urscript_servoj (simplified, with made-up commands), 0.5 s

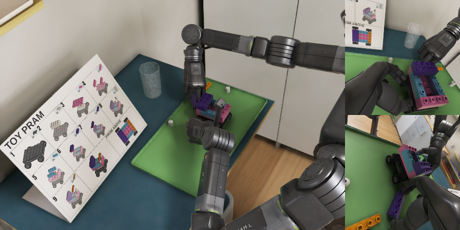R joints 74 11 -47 38 86 -103 -113, 575 -105 28, 12 12 -99, -69 72 0, 69, tips 15 5 124, 24 89 125, 6 89 125, -10 40 66, -22 39 60. L joints 43 35 -57 120 25 -60 103, 465 -2 49, 9 -76 -65, -97 -20 10, 44, tips 15 -17 124, 24 -76 125, 7 -76 125, -10 -40 66, -21 -39 59. Torso joints 264. Base. Camera -26 767 1034, 44 -54 -71, -82 -57 -8
right: servoj([1.2936, 0.1881, -0.8271, 0.6643, 1.4930, -1.7976, -1.9739])
right: rq_move(71)
right: set_thumb([0.015, 0.005, 0.124])
right: set_index([0.024, 0.089, 0.125])
right: set_middle([0.006, 0.089, 0.125])
right: set_ring([-0.010, 0.040, 0.066])
right: set_little([-0.022, 0.039, 0.060])
left: servoj([0.7587, 0.6126, -0.9948, 2.1000, 0.4399, -1.0542, 1.7931])
left: rq_move(139)
left: set_thumb([0.015, -0.017, 0.124])
left: set_index([0.024, -0.076, 0.125])
left: set_middle([0.007, -0.076, 0.125])
left: set_ring([-0.010, -0.040, 0.066])
left: set_little([-0.021, -0.039, 0.059])
set_torso([0.264])
set_base([0.000, 0.000, 0.0000])

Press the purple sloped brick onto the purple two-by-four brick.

right: servoj([1.2842, 0.1850, -0.8289, 0.6536, 1.4867, -1.7873, -1.9888])
right: rq_move(72)
right: set_ring([-0.010, 0.040, 0.065])
left: servoj([0.7365, 0.6060, -1.0006, 2.0782, 0.4172, -1.0271, 1.7894])
left: rq_move(138)
left: set_middle([0.007, -0.077, 0.125])
left: set_ring([-0.010, -0.040, 0.065])
set_base([0.000, 0.000, 0.0001])
